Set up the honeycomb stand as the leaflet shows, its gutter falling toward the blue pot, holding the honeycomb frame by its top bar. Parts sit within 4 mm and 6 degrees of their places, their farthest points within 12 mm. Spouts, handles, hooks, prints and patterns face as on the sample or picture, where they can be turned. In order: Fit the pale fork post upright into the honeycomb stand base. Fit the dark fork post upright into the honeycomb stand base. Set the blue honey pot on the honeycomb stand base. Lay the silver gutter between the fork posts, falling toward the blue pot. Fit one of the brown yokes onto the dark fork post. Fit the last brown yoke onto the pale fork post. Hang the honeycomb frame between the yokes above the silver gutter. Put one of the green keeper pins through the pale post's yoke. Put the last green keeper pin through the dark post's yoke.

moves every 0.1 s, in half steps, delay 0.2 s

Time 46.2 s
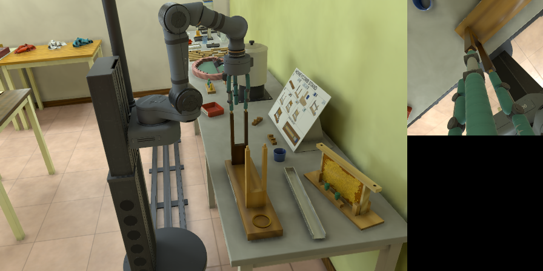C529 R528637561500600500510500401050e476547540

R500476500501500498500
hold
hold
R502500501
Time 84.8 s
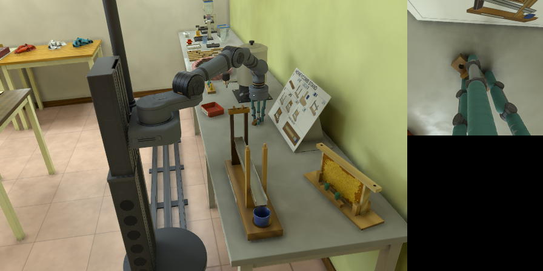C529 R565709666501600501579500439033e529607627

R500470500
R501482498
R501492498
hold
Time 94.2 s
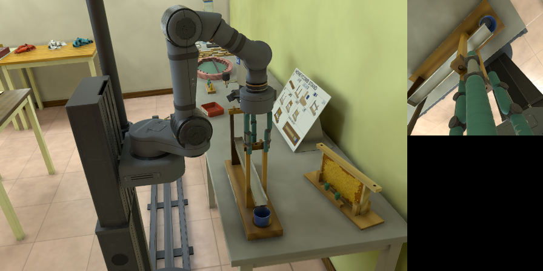C529 R536641486501600501511501401053e486540470

hold
hold
R500492500
R500482500
R500468500500502500500
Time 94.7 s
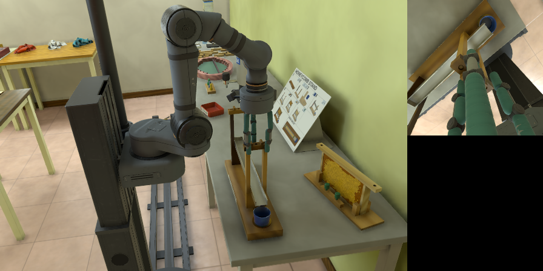C529 R536640486501600501511501401053e485540470

R505458503500504500500
R517454506500512500500
R532458508500520500500
R551474513502528501500
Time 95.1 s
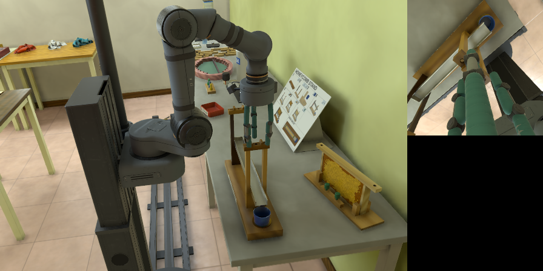C529 R538632487502600501507501400053e483540469

R569488517499534502500
R581502520499536502500
R585512522500536500500
R587520521501538498500
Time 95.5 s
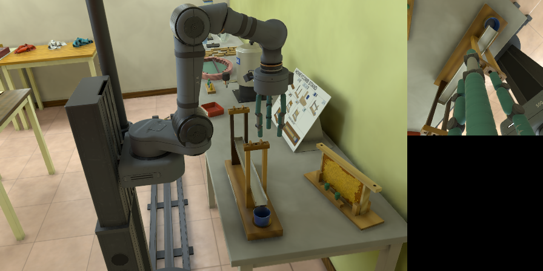C529 R551628490500600501484501401053e496540475

R588528519499538497500
R590536520499538497500
R588540519499538497500
R588544519501538498500
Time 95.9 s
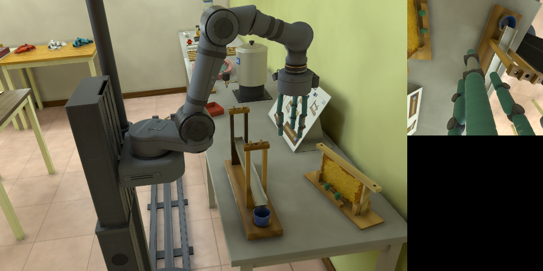C529 R570634494500600501457501410053e515545482

R587546516502536496500
R585550515500536496500
R585552515499538497500
R584554514499538497500
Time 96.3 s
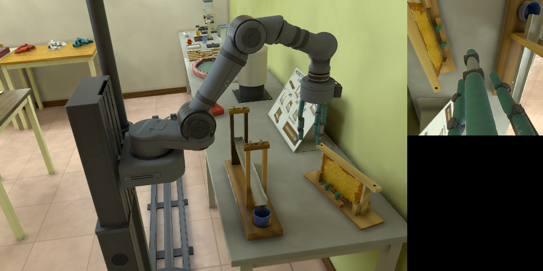C529 R588644498500600501434501425053e533554487

R583556512499538497500
R580556508500536496500
R575556508500536496500
R563550507500534496500
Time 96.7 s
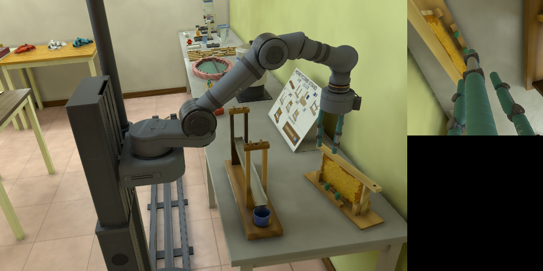C529 R604654501499600500417500444053e545566491

R550544506499528497500
R531530503501520498500
R517520501501512498500
R509508500501506498500
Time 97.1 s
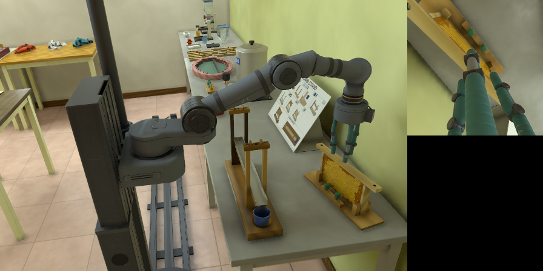C529 R616665502500600501406500466053e558586495

hold
hold
hold
hold
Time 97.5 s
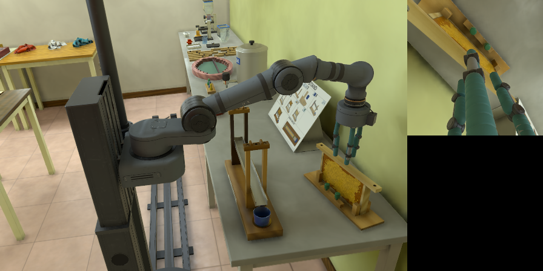C529 R617666502500600501405501468053e558587495

R500504500
R500512500498500499500
R502522501
R502530501
R503530499
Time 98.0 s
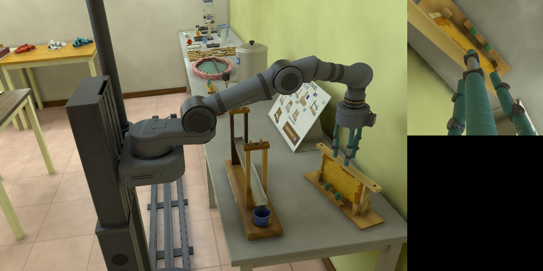C529 R617668502501600500405501468053e558587495

R501524498
R500516500501500498500
R499510502501500498475
R500504500
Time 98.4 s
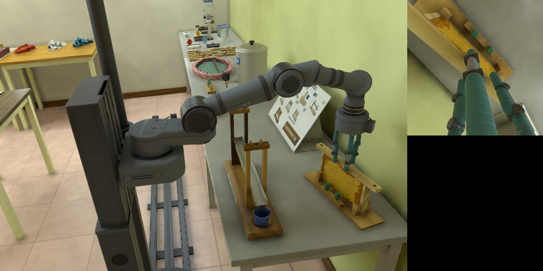C529 R617674502501600500405501468053e559590496

R500504500
hold
hold
hold
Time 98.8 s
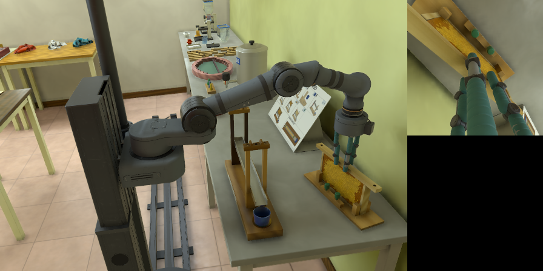C529 R617675502501600500405501468037e559589495

hold
hold
R500494500
R500488500
R500472500
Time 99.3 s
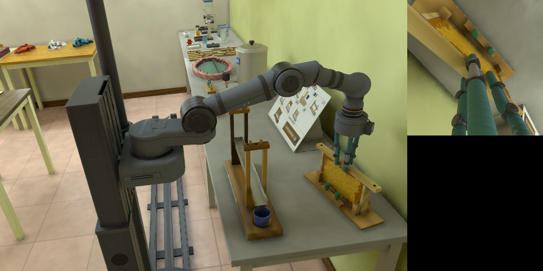C529 R617675502501600500405501468036e559589495

R500458500
R500448500
R500442500
R494438504
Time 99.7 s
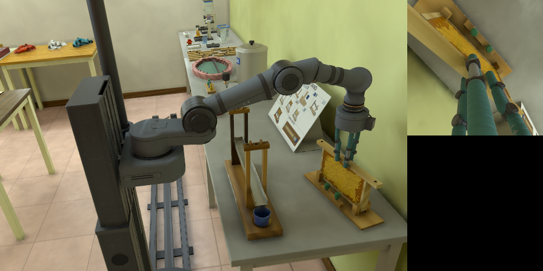C529 R617668502501600500405501468036e558587495

R483438508500502500500
R463438514500504500500
R444442521500506500500
R426446527500508500500
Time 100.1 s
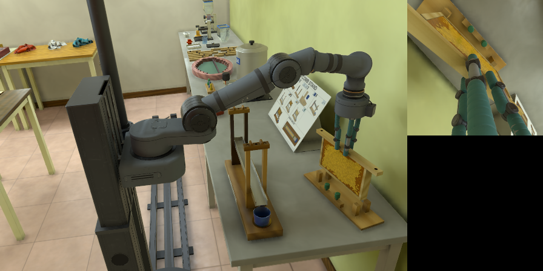C529 R614656504501600500405501470036e554578496

R412452532500508500500e428414500
R406454532500508500500
R402456530501508503500
R404458531501508503500
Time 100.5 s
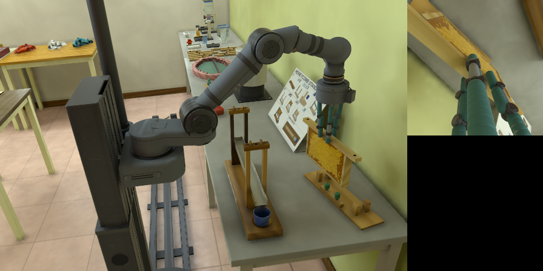C529 R599647510503600500403502475036e543563497

R408462532501506503500
R406462532501506503500
R404460531501508503500
R402460532500508500500
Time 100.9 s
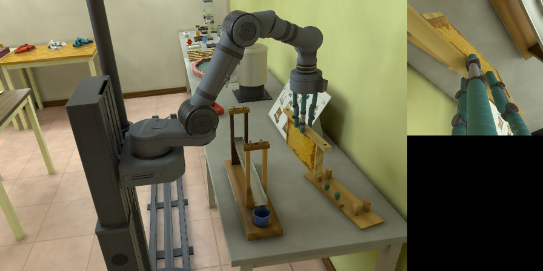C529 R579640516502600500402502480036e526550497

R406464532500508500500
R413470526501508503500
R427474519501506503500
R446482512501504503500
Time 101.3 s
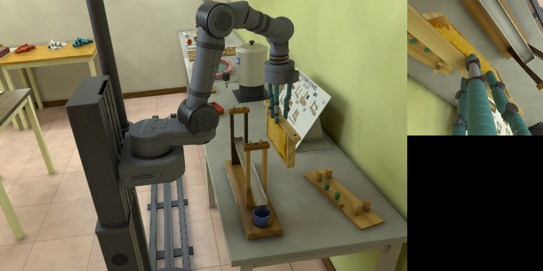C529 R558632522503600500401503486036e508542496

R464488507
R483492503
R495496502
hold
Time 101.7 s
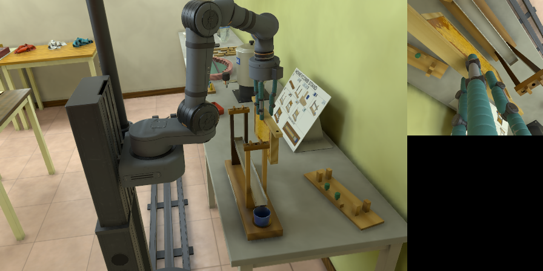C529 R547630524501600501401501489036e498540494

hold
R498494499
hold
hold
R492496498
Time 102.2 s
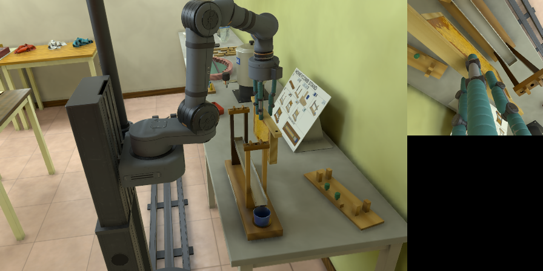C529 R547630525501600501401501489036e498540494

R479496497
R461496498
R447496495
R443498494
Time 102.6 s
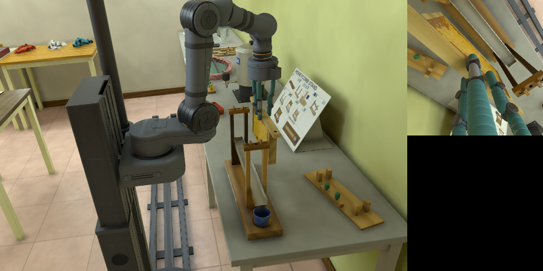C529 R546630524501600501401501489036e496540493

R446500493499502502500
R460502495
R475506497
R487508499
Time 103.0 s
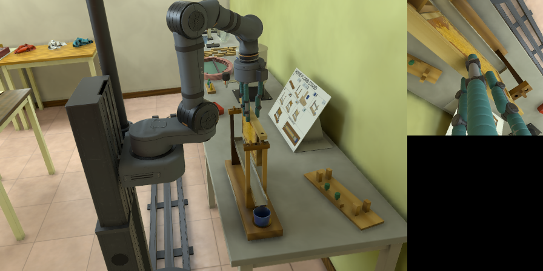C529 R533631523501600501401501490036e487540488

R494508499
R498508499
R500510500
R500510500
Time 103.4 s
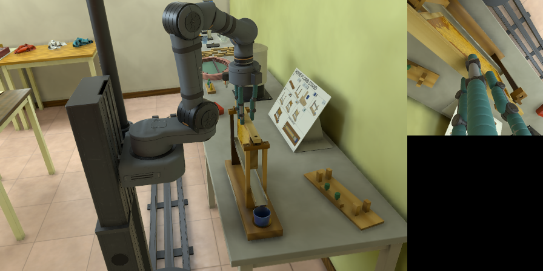C529 R531633523501600500401501490036e486540488

R500508500
R500504500
R498502499
hold
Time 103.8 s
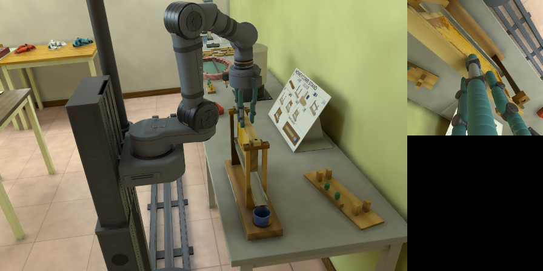C529 R531636523501600500401501490036e487539489

hold
R498502499500500500519
hold
hold
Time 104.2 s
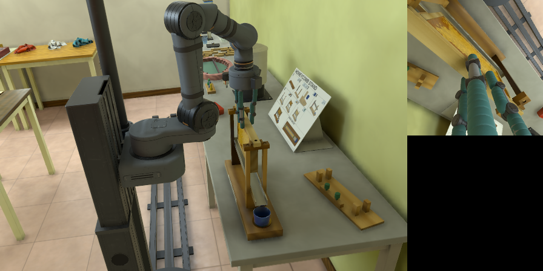C529 R531636523501600500401501490036e487539489

hold
hold
hold
hold
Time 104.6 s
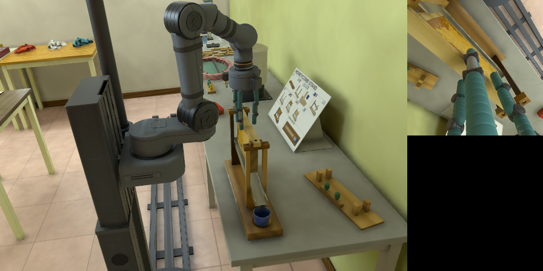C529 R530636523501600500401501490055e487539489

hold
R500492500
R502482501
R504470500500498500500
R510460498500496500500
R530462492500494500500
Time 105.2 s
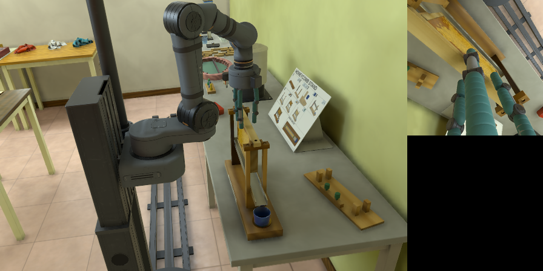C529 R531635523501600500401501490056e487540488

R550476488499490502500
R571502480499486502500
R586526476500484500477
R590544473501484498500
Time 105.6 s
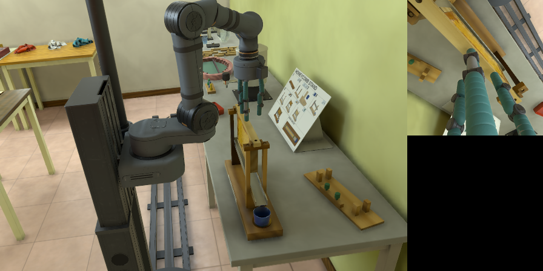C529 R536627521501600501401501485056e489539488

R588554472499484497500
R581562472499486497500
R579566472501486498500
R578570470501486498500
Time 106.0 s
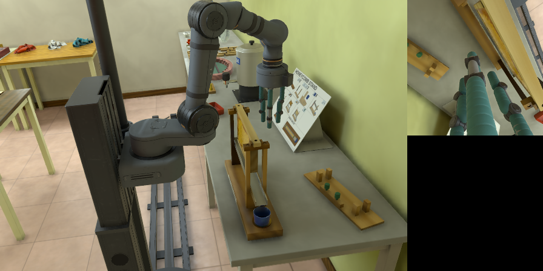C529 R555635516500600500404500473040e505541492

R576570469502486496500
R573572470502486496500
R572574469499488497500
R572576469499488497500
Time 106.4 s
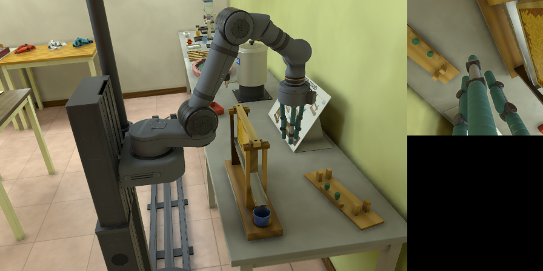C529 R572650510500600500407500463033e523548494

R572574469502488496500
R572574467502488496500
R572574467502488496500
R573574470499486497500
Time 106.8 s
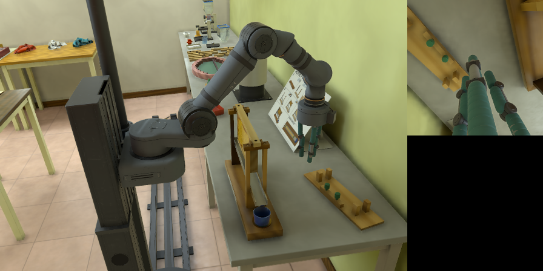C529 R587666503500600500411500455033e539560492

R573572470499486497500
R565566473502488496500
R556558475502490496500
R538542485500492496500
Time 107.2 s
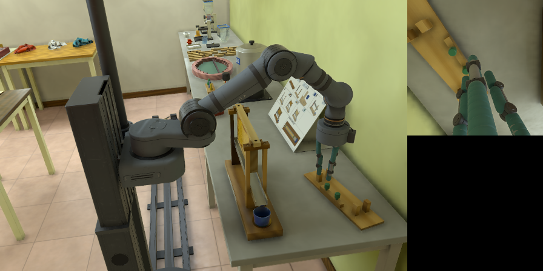C529 R604684496499600500416500445033e555581489

R523526493499494497500
R512512499
hold
hold
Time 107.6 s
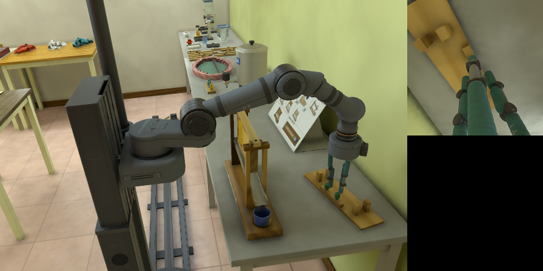C529 R611691492500600500419500441033e559589488

hold
R502506501
R502512501
R502522501
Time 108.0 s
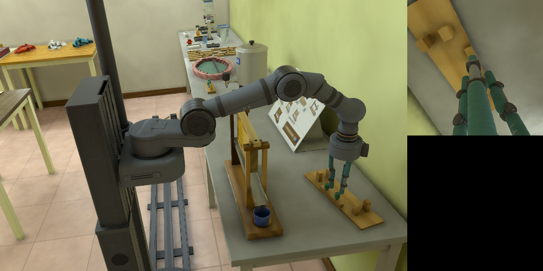C529 R611692492501600500419501441033e559590488

R502530501
R502530501
R502524501
R500516500
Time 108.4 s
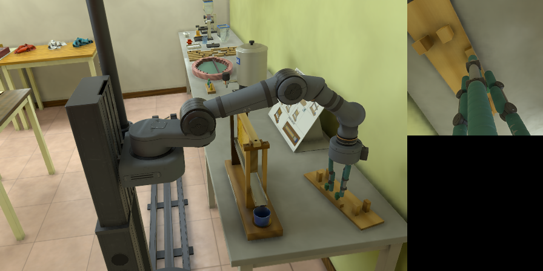C529 R611696493501600500419501441033e560593488

R500510500501500498477
R501506498
R501504498
R500502500
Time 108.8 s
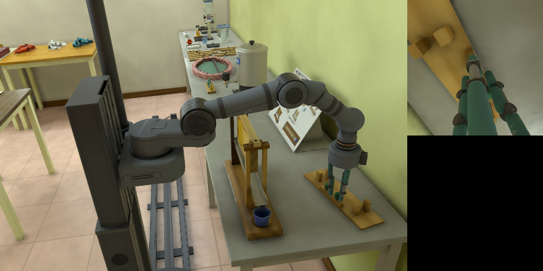C529 R612700493501600501419501441029e561596488

hold
hold
hold
R500496500
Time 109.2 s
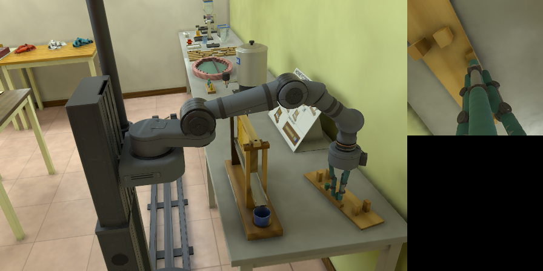C529 R612701492501600501419502441018e561596488

R500488500
R500474500
R497462501
R489448499
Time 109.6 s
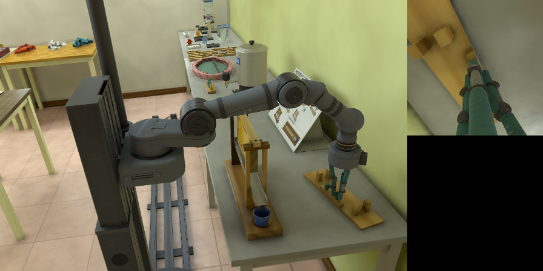C529 R612700493501600501419502441017e560595488

R478438501499500502500
R462428500
R448422503e457420493
R437418502e446418488
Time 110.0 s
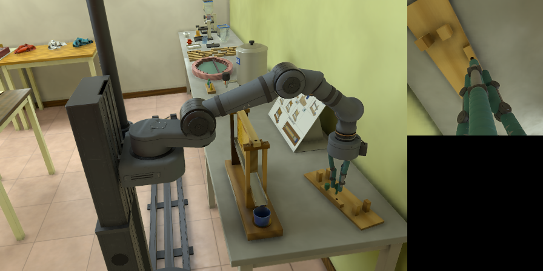C529 R609687493502600500420502441017e555581488

R431418501
R429418500
R429418500
R429418500
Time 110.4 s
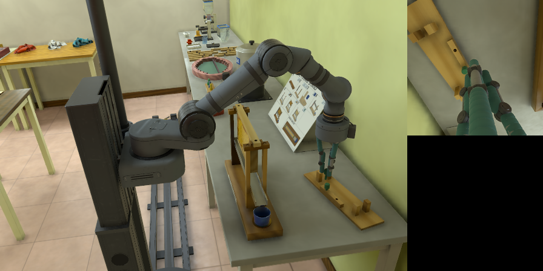C529 R597672493502600500420502441017e546567486

R429418500
R430418499
R429418496
R427418495
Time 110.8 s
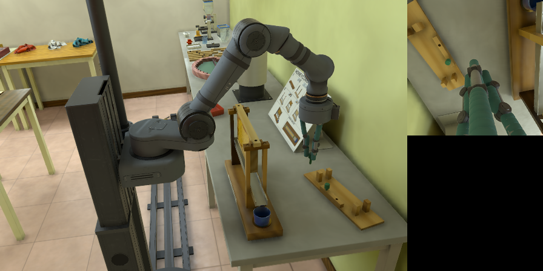C529 R580652493502600501420502441017e525549483

R427420495
R424424493
R420430492
R415442489
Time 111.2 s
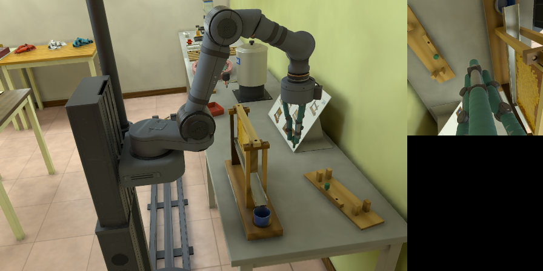C529 R565634492502600501420502441017e505541480

R410454489
R415474489
R428492489
R449506492e458504481
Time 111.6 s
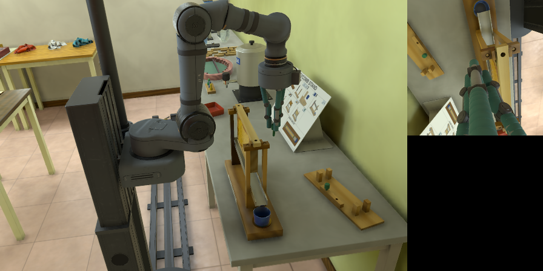C529 R548623490502600501420502441017e490539477

R469512495
R487510499
hold
hold
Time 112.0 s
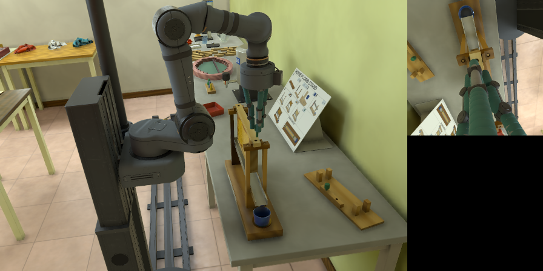C529 R537623488501600500420501441017e479540473

R500500500
hold
hold
R500502500501500498500
R500506500501500494500
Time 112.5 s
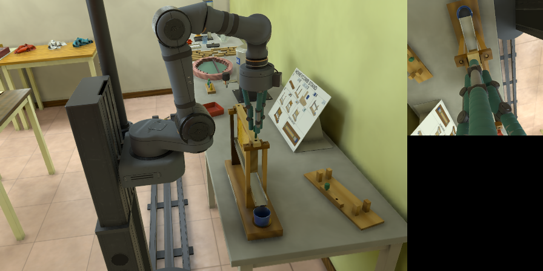C529 R536624488501600501420501441017e479540473

R498510499502500492500
R498512499502500492500
R500516500
R500520500
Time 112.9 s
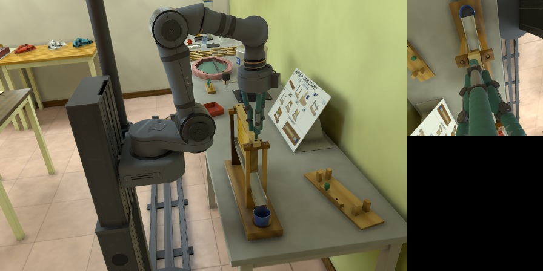C529 R536625488505600501420505441017e476541472

R500522500
R500524500
R500522500
R500520500
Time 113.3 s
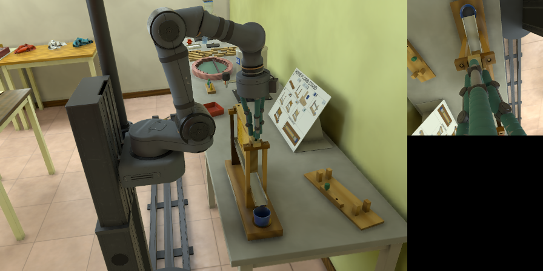C529 R536630488506600501420506441017e477541473

R500518500
R500514500e509498495
hold
hold
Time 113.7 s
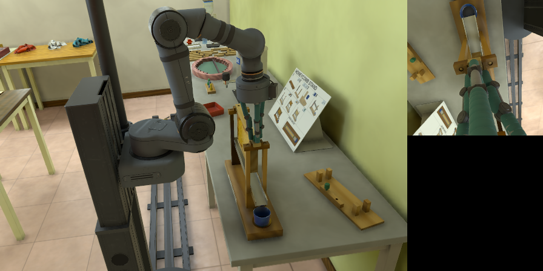C529 R536632488506600502420506441017e477540473

hold
R500508500501500503500
R500504500501500503515
hold
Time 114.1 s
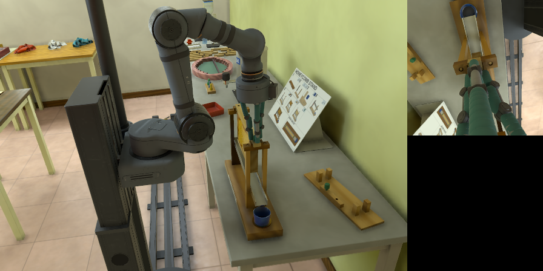C529 R536633488506600501420506441017e478540472

R502500501
hold
hold
hold
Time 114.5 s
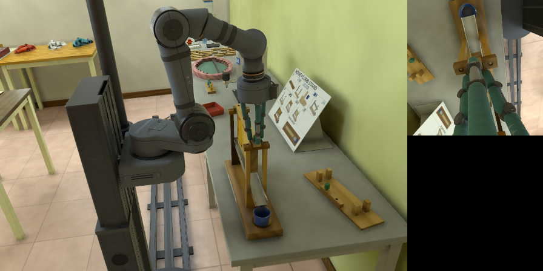C529 R536633488505600502420505441032e478540472

R500494500
R500484500
R502468501
R506458505500498500500
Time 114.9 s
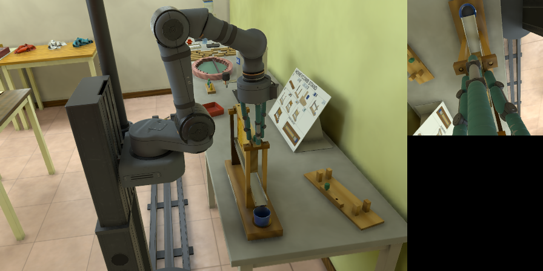C529 R536633488505600502420505441033e478540472

R525466514500492500500
R545484523499488502500
R567514531499484502500
R580540532499484502500
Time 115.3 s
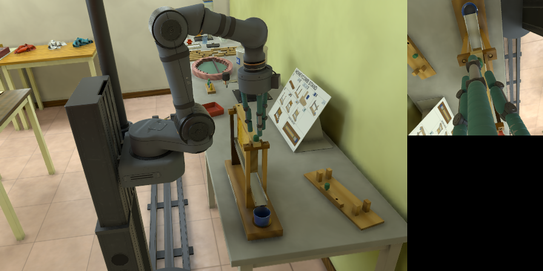C529 R540625490505600502422506438033e482540473

R582558531500484500500
R580568526500484500500
R580576522501484498500
R579580519499486497500
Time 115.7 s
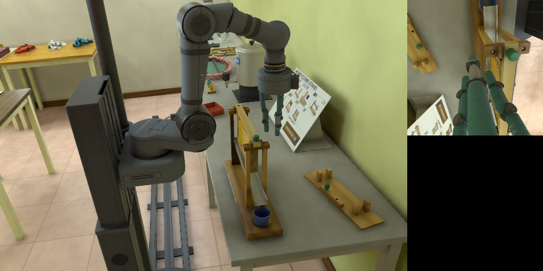C529 R556634496503600502430503429033e503541481

R577582516499486497500
R575582515501486498500
R574582512501486498500
R574584512499486497500
